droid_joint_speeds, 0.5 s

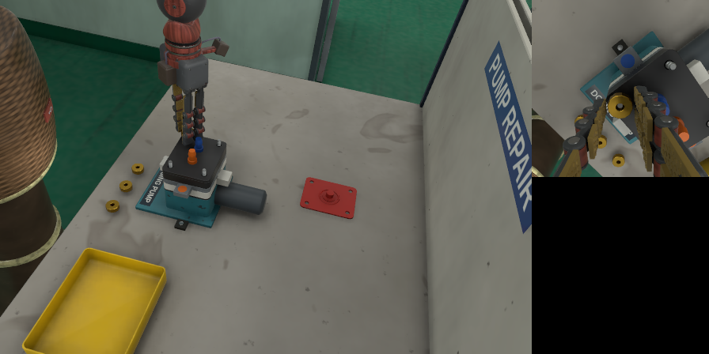R joints 15 16 40 97 0 27 132, 511 -130 151, 0 0 -100, 54 -84 0, 32. Torso joints 365. Camera 525 -852 737, 16 69 -71, 99 -13 10

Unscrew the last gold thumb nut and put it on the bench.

[0.00, 0.00, 0.00, 0.00, 0.01, 0.00, 0.62, 0.89, 0.000]
